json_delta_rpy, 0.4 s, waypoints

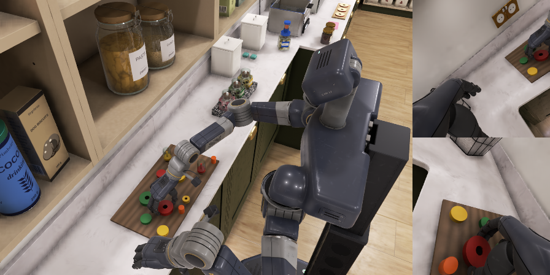R 490 181 31, 0 0 -100, 49 87 0, 53, tips 15 12 124, 24 81 126, 6 80 125, -10 40 62, -21 39 56. L 299 458 259, 0 0 -100, -100 0 0, 96, tips 15 12 123, 21 -106 124, 4 -106 125, -13 -107 122, -28 -104 102. Base. Camera 37 760 1047, 32 -66 -68, -90 -44 0

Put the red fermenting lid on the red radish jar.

{"right": {"position": {"x": -2.5, "y": -29.6, "z": 51.6}, "grip": 0.40, "thumb": {"thumb_x": 0.9, "thumb_y": 12.0, "thumb_z": -1.0}, "index": {"index_x": -0.8, "index_y": -7.5, "index_z": -1.1}, "middle": {"middle_x": 0.0, "middle_y": -6.7, "middle_z": -1.0}, "ring": {"ring_x": 0.1, "ring_y": -0.1, "ring_z": -4.0}, "little": {"little_x": 0.1, "little_y": 0.0, "little_z": -2.9}}, "left": {"position": {"x": 0.0, "y": -0.3, "z": 0.2}, "rotation": {"roll": 0.1, "pitch": -0.1, "yaw": 0.0}}, "base": {"forward": -0.1, "left": -0.1, "turn_left": 0.0}}
